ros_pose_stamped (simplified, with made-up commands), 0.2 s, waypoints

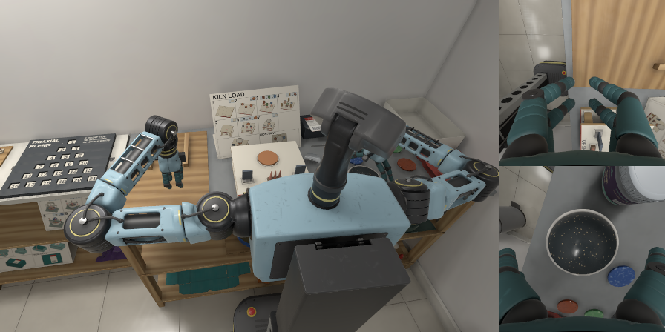R 421 -375 107, 0 0 -100, 84 54 0, 112, tips 19 -92 115, 19 92 115, -19 92 115, -19 -92 115. L 332 380 216, 0 0 -100, 100 5 0, 19, tips 19 18 131, 19 -18 131, -19 -18 131, -19 18 131. Base. Camera -298 210 918, 69 -9 -72, -11 -99 2
right_pose: {position: {x: 0.4214, y: -0.3749, z: 0.1065}, orientation: {x: -0.478, y: -0.878, z: 0.001, w: 0.001}}
right_gripper: {position: 0.1117}
right_thumb: {thumb_x: 0.0186, thumb_y: -0.0916, thumb_z: 0.1150}
right_index: {index_x: 0.0186, index_y: 0.0920, index_z: 0.1150}
right_middle: {middle_x: -0.0186, middle_y: 0.0920, middle_z: 0.1149}
right_ring: {ring_x: -0.0186, ring_y: -0.0919, ring_z: 0.1151}
left_pose: {position: {x: 0.3324, y: 0.3798, z: 0.2160}, orientation: {x: -0.690, y: -0.724, z: 0.000, w: 0.001}}
left_gripper: {position: 0.0190}
left_thumb: {thumb_x: 0.0188, thumb_y: 0.0176, thumb_z: 0.1313}
left_index: {index_x: 0.0186, index_y: -0.0177, index_z: 0.1308}
left_middle: {middle_x: -0.0186, middle_y: -0.0181, middle_z: 0.1309}
left_ring: {ring_x: -0.0186, ring_y: 0.0183, ring_z: 0.1308}
base: {forward: 0.0000, left: 0.0000, turn_left: 0.000}

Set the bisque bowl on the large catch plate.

right_pose: {position: {x: 0.4230, y: -0.3744, z: 0.0738}, orientation: {x: -0.478, y: -0.878, z: 0.000, w: 0.001}}
right_thumb: {thumb_x: 0.0178, thumb_y: -0.0914, thumb_z: 0.1155}
right_index: {index_x: 0.0186, index_y: 0.0918, index_z: 0.1148}
right_middle: {middle_x: -0.0186, middle_y: 0.0919, middle_z: 0.1150}
right_ring: {ring_x: -0.0186, ring_y: -0.0920, ring_z: 0.1151}
left_pose: {position: {x: 0.3327, y: 0.3796, z: 0.2161}, orientation: {x: -0.690, y: -0.724, z: 0.000, w: 0.001}}
left_gripper: {position: 0.0192}
left_thumb: {thumb_x: 0.0188, thumb_y: 0.0175, thumb_z: 0.1313}
left_index: {index_x: 0.0186, index_y: -0.0182, index_z: 0.1308}
left_middle: {middle_x: -0.0186, middle_y: -0.0182, middle_z: 0.1309}
left_ring: {ring_x: -0.0186, ring_y: 0.0184, ring_z: 0.1308}
base: {forward: -0.0001, left: -0.0001, turn_left: 0.000}
